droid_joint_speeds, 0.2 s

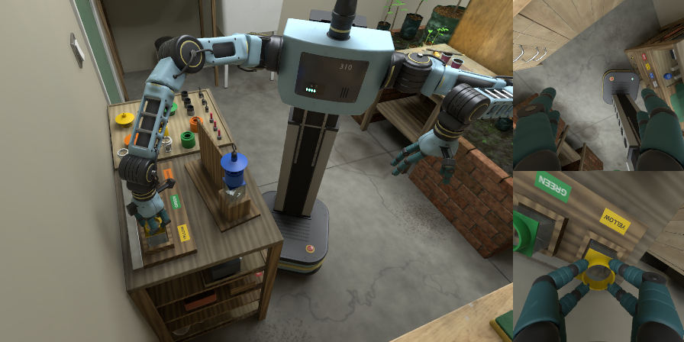R joints -66 143 16 64 -38 51 117, 556 -433 939, 5 -2 -100, 50 87 1, 25, tips 19 -20 129, 19 21 130, -19 20 130, -19 -20 130. L joints 89 80 -71 133 -78 103 -36, 340 278 1117, 0 0 -100, 0 -100 0, 112, tips 19 66 131, 19 -66 131, -19 -66 131, -19 66 131. Torso joints 767. Base. Camera 984 -88 1708, -67 -9 -74, -19 98 5

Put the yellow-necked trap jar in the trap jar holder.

[0.02, -0.01, 0.01, 0.01, -0.02, 0.01, 0.01, 0.91, 0.000, 0.000, 0.000, 0.000, 0.000, 0.000, 0.000, 0.000, 0.000, 0.000, 0.000, 0.000, -0.02, 0.00, 0.06, 0.00, 0.03, 0.03, 0.01, 0.00, 0.000, 0.000, 0.000, 0.000, 0.000, 0.000, 0.000, 0.000, 0.000, 0.000, 0.000, 0.000, -0.021, 0.000, 0.000, 0.00]
